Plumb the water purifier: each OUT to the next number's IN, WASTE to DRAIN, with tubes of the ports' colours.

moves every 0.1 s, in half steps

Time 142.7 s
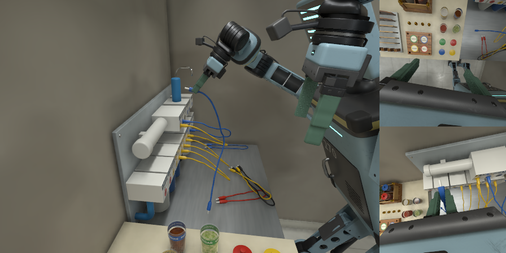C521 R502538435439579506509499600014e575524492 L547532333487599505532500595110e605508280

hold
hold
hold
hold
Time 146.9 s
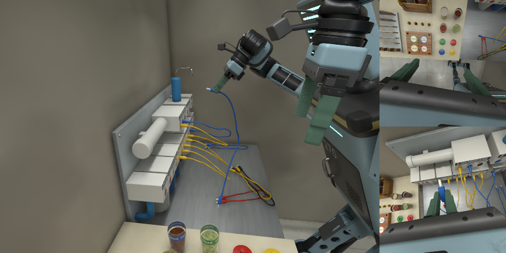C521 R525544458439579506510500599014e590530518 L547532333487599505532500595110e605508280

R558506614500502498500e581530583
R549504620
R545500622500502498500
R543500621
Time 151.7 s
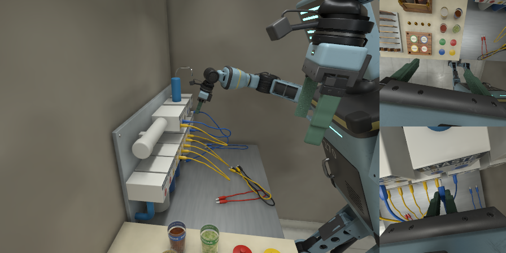C521 R507591533464593506516500599014e603555537 L547532333487599505532500595110e605509280

hold
hold
hold
hold
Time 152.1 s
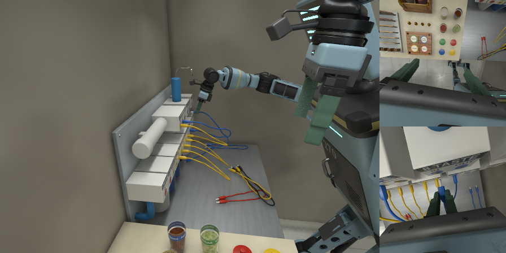C521 R507591533464593506516500599014e603555537 L547532333487599505532500595110e605509280

R516500514498500500500
R536498532
R557498551496500501500
R570496561494500501500
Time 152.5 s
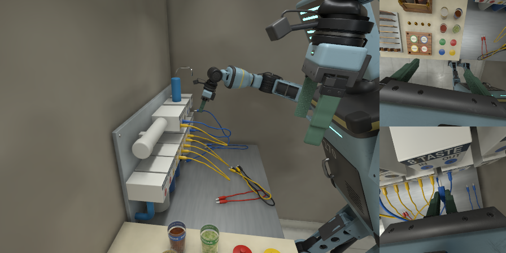C521 R514591539463593505516502599014e610556540 L547532332487599505532500595110e605509280

R578492560492498501500
R581486552492496501500
R585478541494496501500
R588472531494496501500
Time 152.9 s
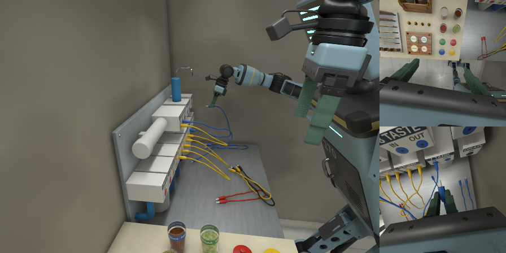C521 R532588551462592499514507599014e627558546 L547532333487599505532500595110e605509280

R590464521492494501500
R586460517490494501500
R575454511490494499500
R566448506492494499500
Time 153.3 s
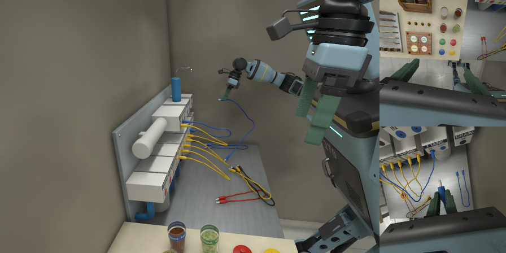C521 R553577555461592490509514599014e644559548 L548532333487599505532500595110e605509280

R552440502492494499500
R543434498492494499500
R535430495492494499500
R529430492492494499500
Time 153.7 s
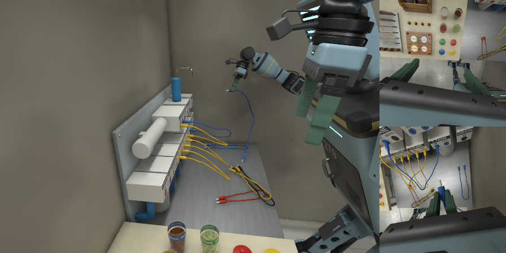C521 R561565554462591484505519598014e644558548 L547532333487599505532500595110e605509280

R524434491492494501500e486480496
R520438491494496501500e488476496
R515444492494498499500
R511450494
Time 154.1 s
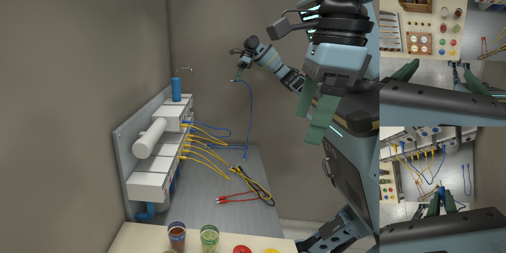C521 R566551553462590478502524597014e641553547 L547532333487599505532500595110e605508280

R507462495496500499500
R505476497
R502486498
hold
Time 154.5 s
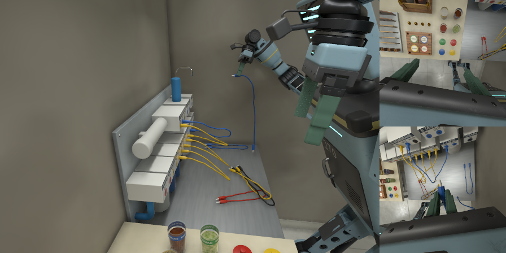C521 R567545552462590476502526597014e639551547 L547532333487599505532500595110e605508280

hold
hold
hold
hold
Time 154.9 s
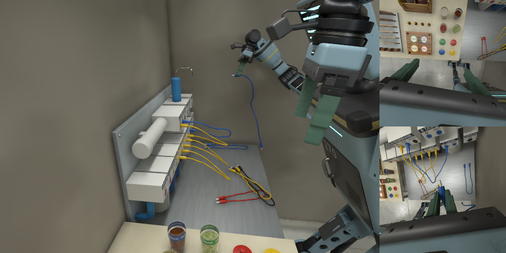C521 R567545552462590477502526597014e639551547 L547532333487599505532500595110e605508280

hold
hold
hold
hold
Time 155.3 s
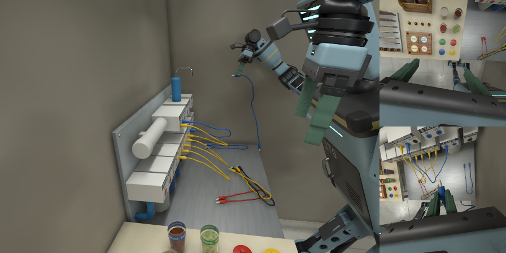C521 R567545552462590477502526597014e639551547 L547532333487599505532500595110e605508280

hold
hold
hold
hold
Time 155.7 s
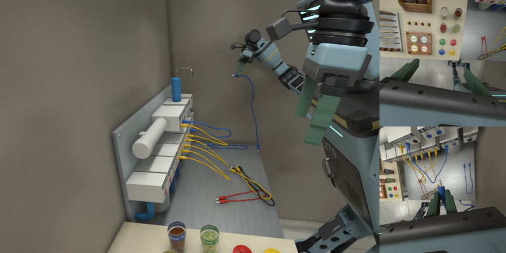C521 R567545552462590477502526597014e639551547 L547532333487599505532500595110e605508280

hold
hold
hold
hold
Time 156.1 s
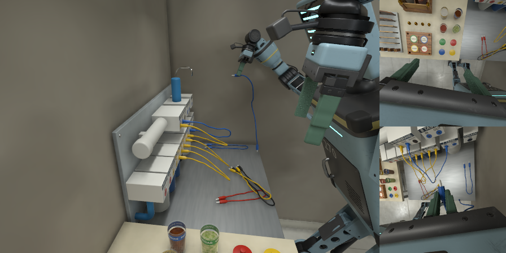C521 R567545552462590477502526597014e639551547 L547532333487599505532500595110e605508280

hold
hold
hold
hold
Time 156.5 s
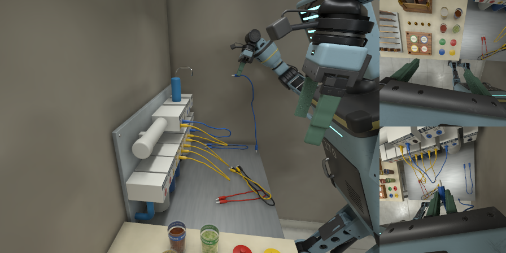C521 R567545552462590477502526597014e639551547 L547532333487599505532500595110e605508280

hold
hold
hold
hold
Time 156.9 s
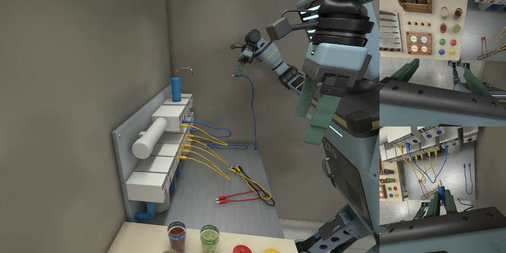C521 R567545552462590477502526597014e639551547 L547532333487599505532500595110e605508280

hold
hold
hold
hold
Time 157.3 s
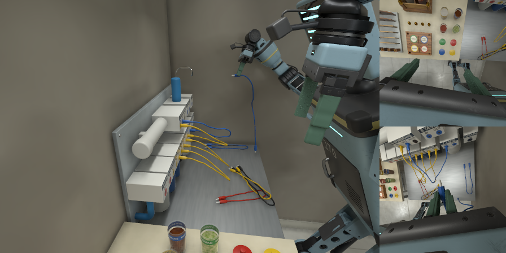C521 R567545552462590477502526597014e639551547 L547532333487599505532500595110e605508280

hold
hold
hold
hold
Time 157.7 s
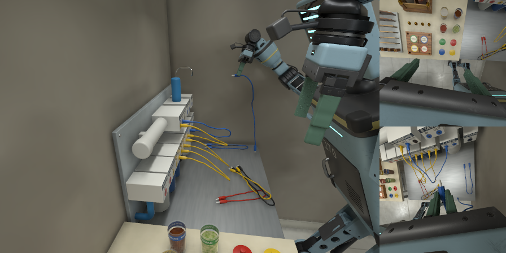C521 R567545552462590477502526597014e639551547 L547532333487599505532500595110e605508280

hold
hold
hold
hold
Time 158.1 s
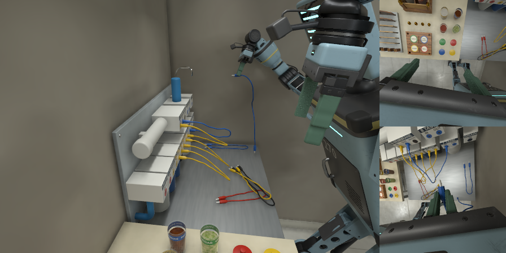C521 R567545552462590477502526597014e639551547 L547532333487599505532500595110e605508280

hold
hold
hold
hold
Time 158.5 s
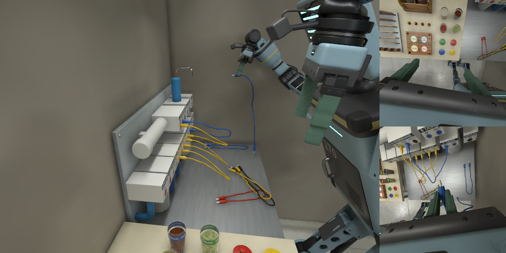C521 R567545552462590477502526597014e639551547 L547532333487599505532500595110e605508280

hold
hold
hold
R496518499
R492538501
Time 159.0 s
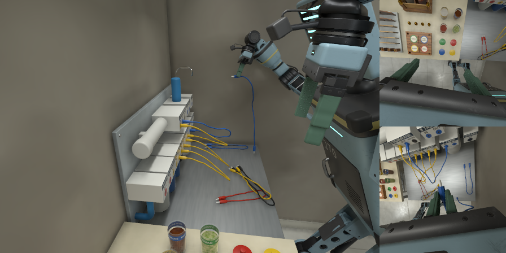C521 R566548552462590477502526597014e639552547 L547532332487599505532500595110e605508280

R488560502
R484576502
R477584503502502500500
R469584504502504500500
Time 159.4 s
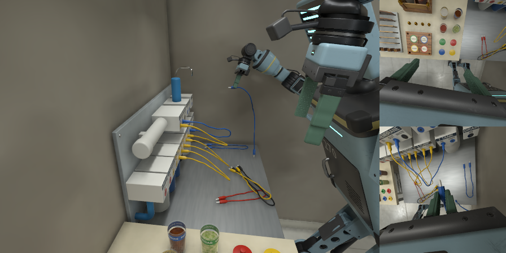C521 R562564552462590478503525597014e644557548 L547532333487599505532500595110e605508280

R459582504502506500500
R452580507504506501500
R449578507506506501500
R447578506506506501500
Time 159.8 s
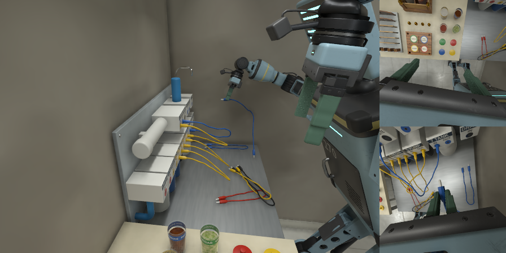C521 R551582554461591482507522597014e644559548 L547532333487599505532500595110e605508280

R446578508506506499500
R446578508508506499500
R444578508508504499500
R444576508508504499500e460504496
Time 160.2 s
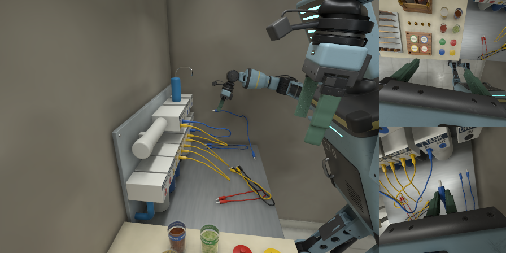C521 R539599555462592488511517598014e636561548 L547532333487599505532500595110e605508280

R444576508510506499500e450502495
R444574510510506499500
R444574510508504499500
R442572510508504499500
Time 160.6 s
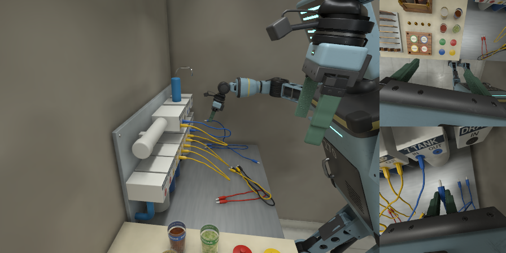C521 R526616558462593496515510598014e625563546 L547532333487599505532500595110e605508280

R436558511508504499500
R431544514
R444526512
R460514508
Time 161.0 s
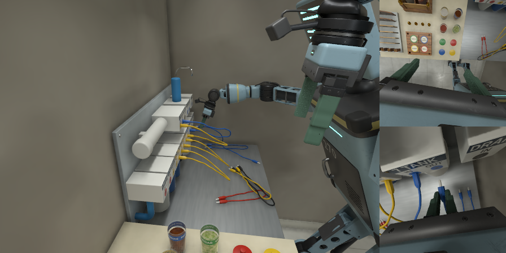C521 R513625560463593499516507598014e607567539 L547532333487599505532500595110e605508280

R479504505
hold
hold
hold
hold
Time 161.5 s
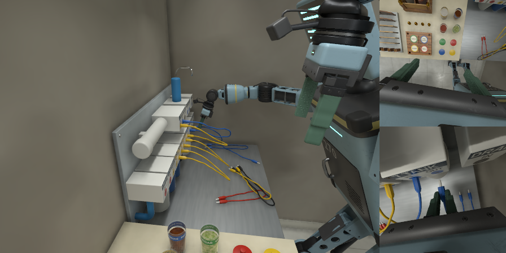C521 R512625560463593499516507598014e606568539 L547532333487599505532500595110e605508280

hold
R500498500
hold
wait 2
R490498501
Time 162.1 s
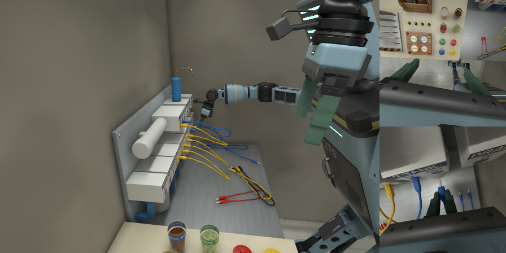C521 R512624560463593499516507598014e606568539 L547532333487599505532500595110e605508280

R480498501
R475500502
R475500504
R469500506
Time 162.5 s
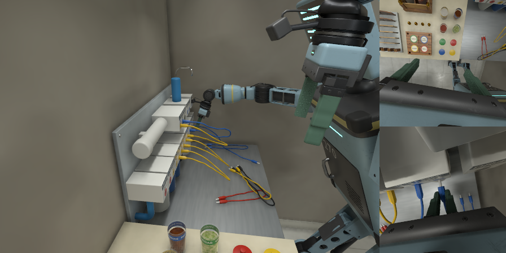C521 R507625561463593499516508598014e597568533 L547532333487599505532500595110e605508280

R463500507502500500500
R456496510
R452496511
R452498511
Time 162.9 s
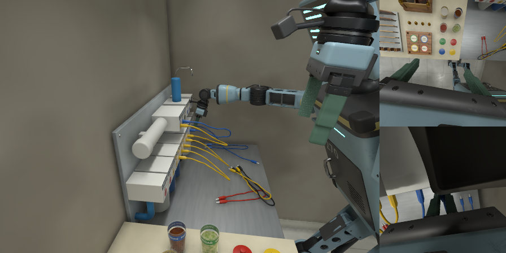C521 R505625561468595497515508599014e589569526 L549532332487599505533500595110e605508280

hold
R471498508
R491510505500500498500 B500500500
hold
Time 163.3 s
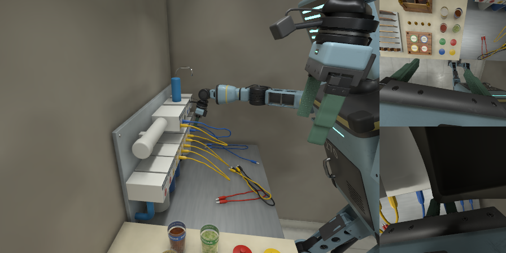C521 R505625561469595497515508599014e588569526 L548532332487599505532500595110e605508280

hold
hold
hold
R492508503
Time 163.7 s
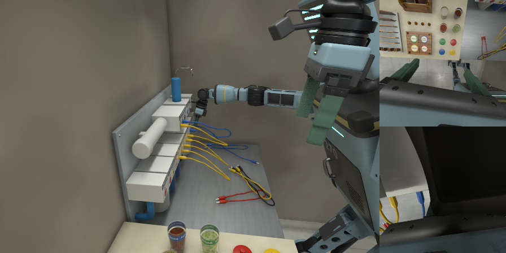C521 R505625561470595496515509599014e587569525 L548532332487599505532500595110e605508280

R493506503
R496506501
R498504502
R500504500
